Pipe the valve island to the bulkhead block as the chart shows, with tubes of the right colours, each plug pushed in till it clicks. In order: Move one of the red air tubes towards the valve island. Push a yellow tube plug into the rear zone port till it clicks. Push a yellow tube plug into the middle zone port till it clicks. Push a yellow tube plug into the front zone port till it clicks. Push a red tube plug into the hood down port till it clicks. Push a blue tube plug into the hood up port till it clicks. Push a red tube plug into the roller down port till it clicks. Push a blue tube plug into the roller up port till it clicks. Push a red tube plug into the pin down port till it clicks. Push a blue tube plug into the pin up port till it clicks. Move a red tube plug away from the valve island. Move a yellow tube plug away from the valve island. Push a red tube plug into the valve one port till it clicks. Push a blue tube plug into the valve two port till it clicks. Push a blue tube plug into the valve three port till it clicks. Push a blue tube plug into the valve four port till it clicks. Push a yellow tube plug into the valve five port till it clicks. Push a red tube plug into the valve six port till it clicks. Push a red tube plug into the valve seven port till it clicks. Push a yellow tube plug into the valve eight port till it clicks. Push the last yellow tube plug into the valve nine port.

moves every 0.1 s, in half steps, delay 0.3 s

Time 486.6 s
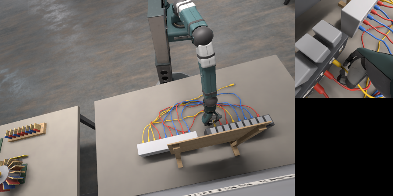C562 R560785331564576487424560476007t518531607i518563608m507543573e537660403

R484472504
R480454509
R482436517498496501500
R493420529495488503500
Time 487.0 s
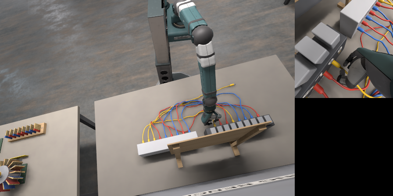C562 R559783332564576486423560477006t517532607i518562608m507543574e537658403

R508416539490480503500
R526436547489472506500
R538462552489466506500
R545480553488464507500
